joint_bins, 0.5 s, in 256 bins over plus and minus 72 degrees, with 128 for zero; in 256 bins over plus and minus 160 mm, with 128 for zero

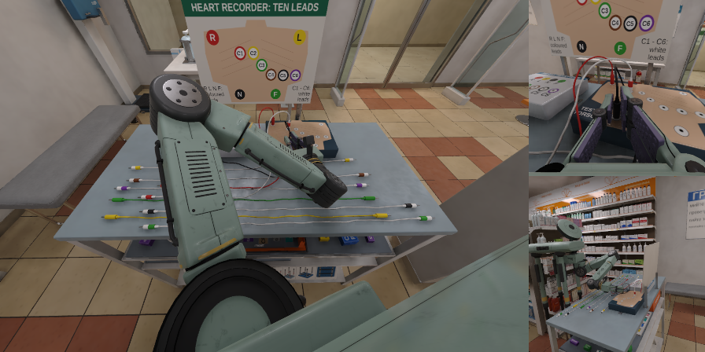R joints -8 114 110 138 -26 -111 51, 653 -285 960, 99 -9 -13, -9 -100 3, 11. Torso joints 619. Base. Camera 227 -27 1344, 60 -23 -76, -36 -93 0

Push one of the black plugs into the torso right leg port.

127 129 125 128 126 129 130 54 128 128 128 128
